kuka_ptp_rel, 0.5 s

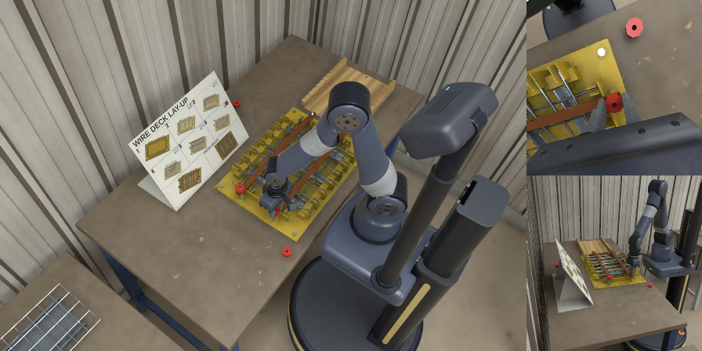R joints -27 31 115 0 34 -150, 349 148 916, 0 0 -100, 5 100 0, 30. Torso joints 551. Base. Camera -95 801 2220, 35 -46 -81, -80 -61 0

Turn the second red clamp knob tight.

PTP_REL {A1 0.20, A2 0.16, A3 -0.17, A4 0.11, A5 0.14, A6 18.66}
GRIP(0.0)
